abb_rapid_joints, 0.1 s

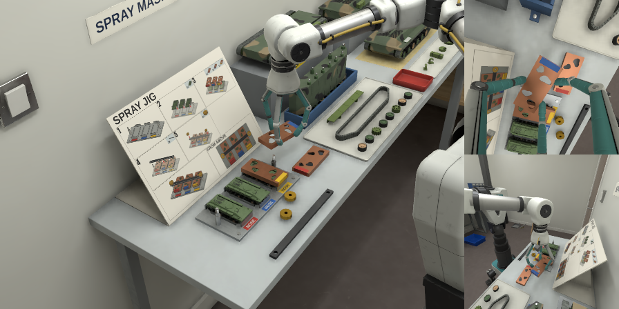R joints 109 41 -105 107 97 -81 -112, 596 -160 889, 0 0 -100, -100 6 0, 59, tips 0 -41 199, 28 18 199, -28 18 199. Torso joints 283. Base. Camera -201 721 1745, 60 -52 -61, -69 -72 -5
MoveAbsJ [108.6,40.8,-105.3,107.4,97.5,-81.2,-112.0], vmax, fine, tool0;
g_MoveTo 59.1;
Set_thumb [0.0,-40.8,199.2];
Set_index [28.3,17.9,199.1];
Set_middle [-28.4,17.9,198.9];
Set_torso [283.4];
Set_base [0.0,0.0,0.0];

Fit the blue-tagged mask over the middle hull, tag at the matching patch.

MoveAbsJ [109.8,34.0,-105.5,107.8,99.3,-79.9,-79.4], vmax, fine, tool0;
g_MoveTo 43.7;
Set_thumb [0.0,-26.0,197.0];
Set_index [26.1,7.2,197.9];
Set_middle [-26.2,7.2,197.7];
Set_base [0.0,-0.2,0.0];
